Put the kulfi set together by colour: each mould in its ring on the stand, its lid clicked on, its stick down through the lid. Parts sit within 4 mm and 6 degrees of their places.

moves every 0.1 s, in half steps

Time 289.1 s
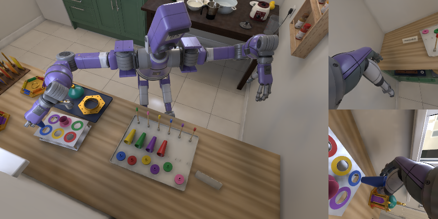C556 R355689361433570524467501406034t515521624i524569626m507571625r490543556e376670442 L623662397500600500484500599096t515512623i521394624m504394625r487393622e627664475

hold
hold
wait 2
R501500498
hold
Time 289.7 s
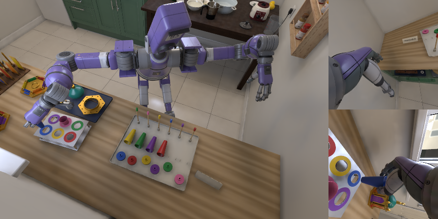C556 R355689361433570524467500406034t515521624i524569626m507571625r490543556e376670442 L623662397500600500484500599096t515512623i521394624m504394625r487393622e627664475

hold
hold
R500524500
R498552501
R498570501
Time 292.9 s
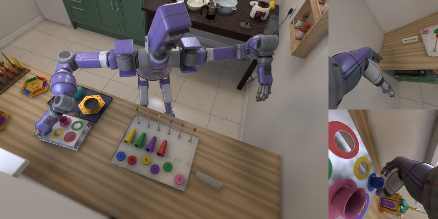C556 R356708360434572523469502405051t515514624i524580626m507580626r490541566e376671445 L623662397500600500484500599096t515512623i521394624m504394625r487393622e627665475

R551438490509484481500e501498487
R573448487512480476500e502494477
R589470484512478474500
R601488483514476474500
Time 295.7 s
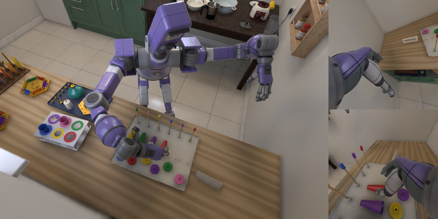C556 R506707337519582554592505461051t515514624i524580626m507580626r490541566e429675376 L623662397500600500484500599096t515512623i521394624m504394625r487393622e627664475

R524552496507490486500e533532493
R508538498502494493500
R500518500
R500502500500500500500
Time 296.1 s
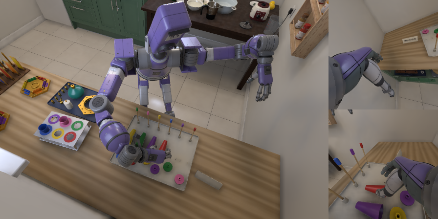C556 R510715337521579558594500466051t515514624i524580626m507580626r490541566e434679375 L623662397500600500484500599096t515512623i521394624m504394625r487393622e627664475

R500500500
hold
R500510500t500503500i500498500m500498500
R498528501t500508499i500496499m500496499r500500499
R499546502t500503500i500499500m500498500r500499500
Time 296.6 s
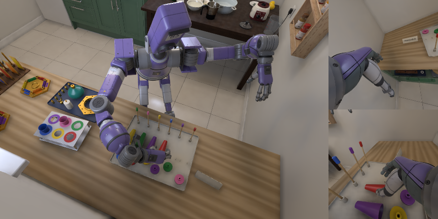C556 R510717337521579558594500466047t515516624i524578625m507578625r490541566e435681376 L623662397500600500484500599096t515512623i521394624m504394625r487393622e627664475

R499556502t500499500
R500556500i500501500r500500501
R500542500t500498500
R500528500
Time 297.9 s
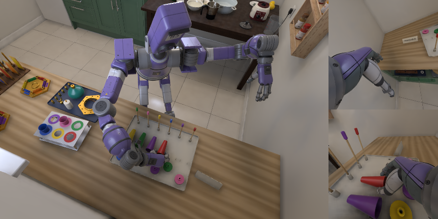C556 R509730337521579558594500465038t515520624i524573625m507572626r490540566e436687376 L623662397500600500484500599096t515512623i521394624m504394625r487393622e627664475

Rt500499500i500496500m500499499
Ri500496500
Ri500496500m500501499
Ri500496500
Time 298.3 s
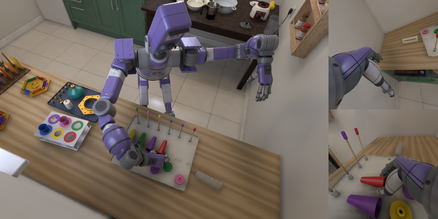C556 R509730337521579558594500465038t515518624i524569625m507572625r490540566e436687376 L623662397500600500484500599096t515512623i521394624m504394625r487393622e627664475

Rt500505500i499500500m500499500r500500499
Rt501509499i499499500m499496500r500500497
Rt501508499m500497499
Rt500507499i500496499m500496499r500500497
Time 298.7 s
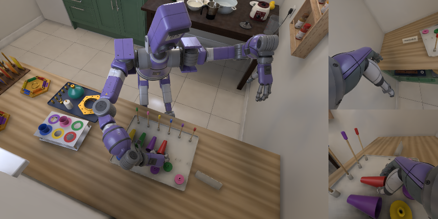C556 R509730337521579558594500465035t515520624i523570626m506572625r490540564e436687376 L623662397500600500484500599096t515512623i521394624m504394625r487393622e627664475

Rt500508499i500495499r500500497
Rt500509499m500495499
Rr500500497
R500502500r500500497
hold
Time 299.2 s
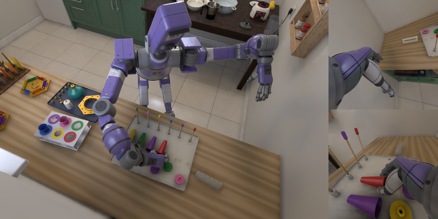C556 R509730337521579558594500465035t515520625i524569625m507571625r490541560e436687376 L623662397500600500484500599096t515512623i521394624m504394625r487393622e627664475

Rr500501497
hold
hold
R500474500498500501500t500511498i499495499m499495499r500501499
R500446500497502503500t500513497i499494498m499494498e484466496
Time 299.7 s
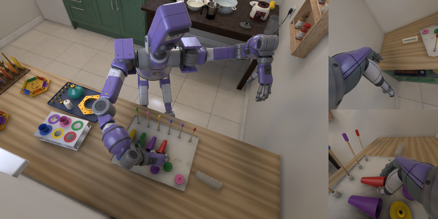C556 R509726337521579557594500465035t515520625i524569625m506571625r490542557e436687376 L623662397500600500484500599096t515512623i521394624m504394625r487393622e627664475

R500416500495504505500r500501499e480448495
R496402501496504507500t501513497i499493498m500493498e482444496
R484392500492506510500e472438503
R467400501489510513500t501514498e463436508
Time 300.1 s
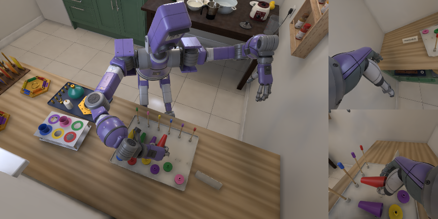C556 R507706337518584552592505461034t514521624i524568625m506571625r490543556e431674376 L623662397500600500484500599096t515512623i521394624m504394625r487393622e627664475

R440416500486514516500e445440519
R417434498483516521500e434446530
R402460497482518524500e431458535
R394476498480518526500
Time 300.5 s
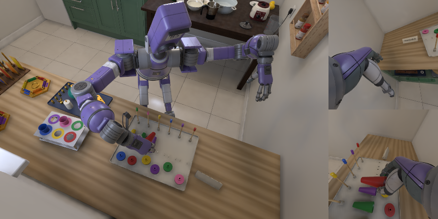C556 R491694336511591540586512450034t514521625i524568625m506571625r490543556e417663382 L623662397500600500484500599096t515512623i521394624m504394625r487393622e627664475

R394488498480518526500
R392490498478518527500
R392492500480518526500
R395492503480518526500e446484552
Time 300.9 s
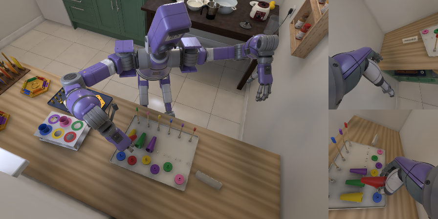C556 R467692335498597525575518437034t514521625i524568625m506571625r490543556e403660391 L623662397500600500484500599096t515512623i521394624m504394625r487393622e627664475

R398490507480518526500
R397490511480518526500
R400492512478518527500
R401494516478518527500
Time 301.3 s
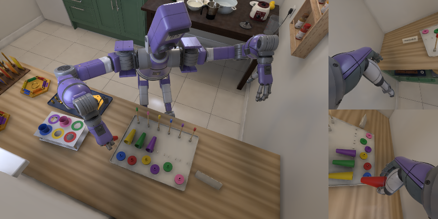C556 R445690336481598511562520424034t514521625i524568625m506571625r490543556e393659403 L623662397500600500484500599096t515512623i521394624m504394625r487393622e627664475

R406492519480518526500
R407492523481520528500
R408492527481518528500
R410494528480518526500
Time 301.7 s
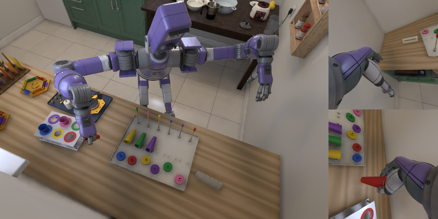C556 R421688341461592499545518412034t514521625i524568625m506571625r490543556e384661415 L623662397500600500484500599096t515512623i521394624m504394625r487393622e627664475

R413494530478518527500
R413494532478520527500
R414494534480518526500
R416496533482518526500
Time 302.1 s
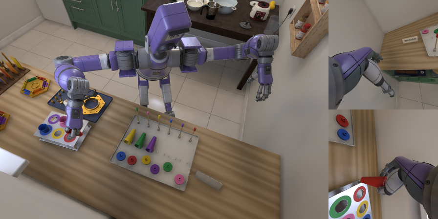C556 R404687347446584492531511406034t514521625i524568625m506571625r490543556e379666429 L623662397500600500484500599096t515512623i521394624m504394625r487393622e627664475

R423502529482518524500
R438508523482516524500
R462514514484514519500e496518530 Le500500500
R481518507489510513500
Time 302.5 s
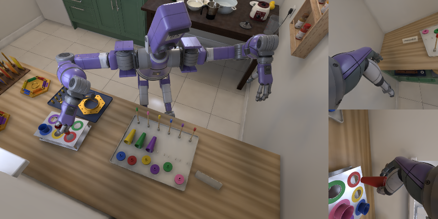C556 R390688352432572489518502402034t514521625i524568625m506571625r490543556e376670440 L623662397500600500484500599096t515512623i521394624m504394625r487393622e627664475

R492512502
hold
R500500500501500502500
hold
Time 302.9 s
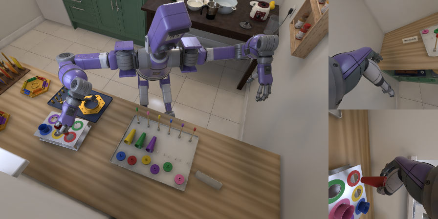C556 R389689352429570488516500401034t514521625i524568625m506571625r490543556e376671441 L623662397500600500484500599096t515512623i521394624m504394625r487393622e627664475

hold
R502524501
R501552502
R501574502
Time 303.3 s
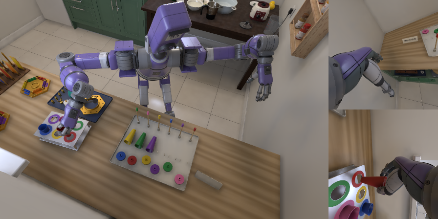C556 R389697352429570489516500401034t514521625i524568625m506571625r490543556e376671441 L623662397500600500484500599096t515512623i521394624m504394625r487393622e627664475

R500580500
R500570500
R501554502
R501540502
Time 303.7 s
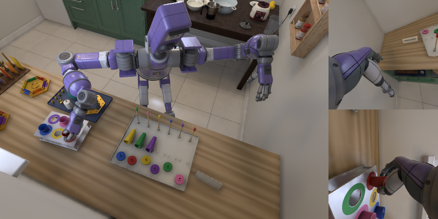C556 R389710352429570489516500401034t514521625i524568625m506571625r490543556e376671443 L623662397500600500484500599096t515512623i521394624m504394625r487393622e627664475

R500528500
R500516500
hold
hold
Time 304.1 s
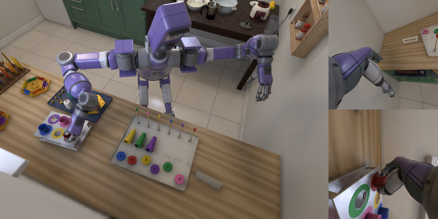C556 R389713352429570488516500401034t514521625i524568625m506571625r490543556e376671443 L623662397500600500484500599096t515512623i521394624m504394625r487393622e627664475

hold
R500500500
Rt501511498i500495499m500494499
Rt500504500i500498500m500498500
Rt500499500i500501500m500501500
Rt500499500i500501500
Rt500498500i500502500m500502500
Rt500498500i500502500m500502500
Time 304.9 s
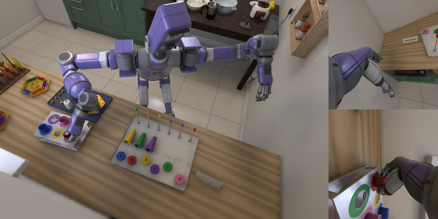C556 R389713352429570489516500401038t514519625i524571625m506573625r490543556e376671443 L623662397500600500484500599096t515512623i521394624m504394625r487393622e627664475

Rt500495500i500507500m500506500r500499502
Rt500495500i500508500m500506500r500499505
Ri500507500r500498506
Rr500498506
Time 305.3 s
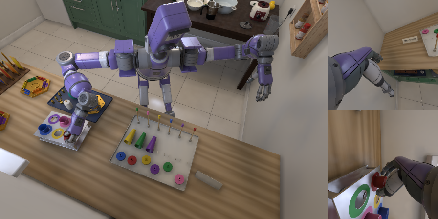C556 R389713352429570489516500401050t514514625i524578625m506579625r490541561e376671443 L623662397500600500484500599096t515512623i521394624m504394625r487393622e627664475

Rt501500500m500501500r500499505
Ri500501500r500500504
hold
hold
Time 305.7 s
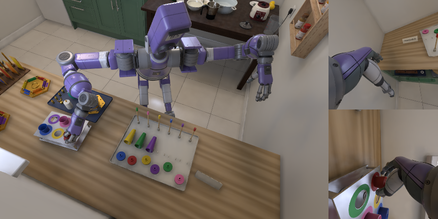C556 R389713352429570489516500401051t515514625i524580625m506580625r490540566e376671443 L623662397500600500484500599096t515512623i521394624m504394625r487393622e627664475

R502494499499500498500
R508474500503498495500
R517454502506494492500
R537442500513490486500
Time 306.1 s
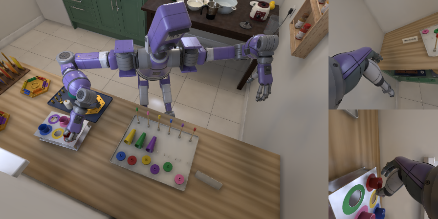C556 R392707353433573489519502402051t515514625i524580625m506580625r490540566e376671443 L623662397500600500484500599096t515512623i521394624m504394625r487393622e627664475

R555440498518486481500
R569456494520482476500
R575480492520482474500
R580494491520482474500
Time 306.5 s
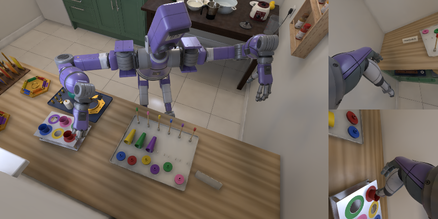C556 R406699352446584492531511406051t515514625i524580625m506580625r490540566e377668435 L623662397500600500484500599096t515512623i521394624m504394625r487393622e627664475

R580500489522482473500
R582502488522480473500
R582502488520480474500
R578502489520482476500e518480452 Le502500499
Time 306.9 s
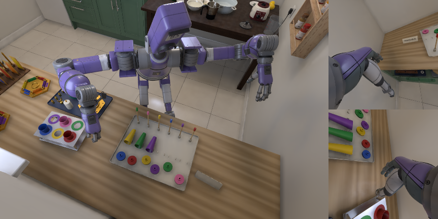C556 R426700350465594501549519415051t515514625i524580625m506580625r490540566e380666424 L623662397500600500484500599096t515512623i521394624m504394625r487393622e627664475

R580502489522482475500
R579500487520482474500
R579504487520482474500
R579504487520482474500
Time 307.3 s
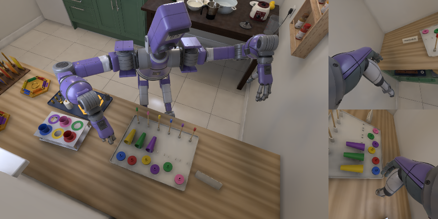C556 R442700348480597511562521424051t515514625i524580625m506580625r490540566e386662413 L623662397500600500484500599096t515512623i521394624m504394625r487393622e627664475

R580504489520482474500
R580504489520482474500e532496450
R579504487520482474500e537496446
R579504487520482474500e542498447
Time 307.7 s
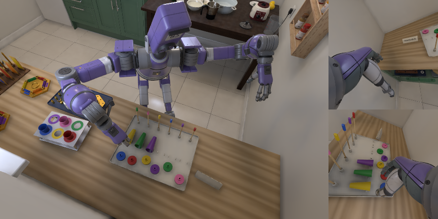C556 R462701346498596526577518438051t515514625i524580625m506580625r490540566e393661402 L623662397500600500484500599096t515512623i521394624m504394625r487393622e627664475

R580504489520482474500
R581504486520482474500
R579506487522480473500
R578512489520480476500
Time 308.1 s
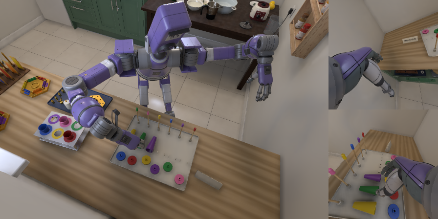C556 R480702344511590542588511453051t515514625i524580625m506580625r490540566e404664391 L623662397500600500484500599096t515512623i521394624m504394625r487393622e627664475

R576518490520482476500
R565532489518484476500
R553548490518486476500e552540469
R533554493514490482500
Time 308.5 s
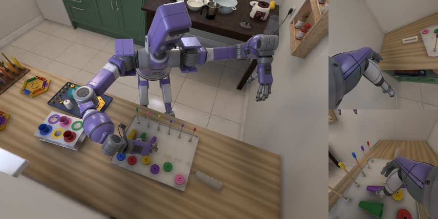C556 R493710342520580556594502465051t515514625i524580625m506580625r490540566e417672382 L623662397500600500484500599096t515512623i521394624m504394625r487393622e627664475

R512546499506494490500
R502528501
R500510500
R500500500500500500500
hold
